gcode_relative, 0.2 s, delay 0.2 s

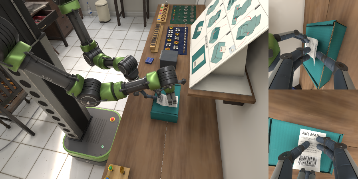R 665 -17 886, 22 -3 -98, 29 -95 9, 17, tips 0 -18 146, 12 17 147, -12 16 146. L 587 -14 898, 83 -7 -56, -56 -4 -83, 14, tips 0 16 145, 12 -15 146, -12 -16 147. Base. Camera 654 -549 1581, -22 62 -76, 97 23 -9

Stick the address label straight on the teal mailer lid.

T1 G91 G1 X0.0 Y0.0 Z0.0 A0.0 B0.0 C0.0 S24.6
T2 G91 G1 X0.0 Y-0.5 Z0.4 A0.0 B0.0 C0.0 S15.6
T2 M100 (thumb) 0.0 1.8 -0.4
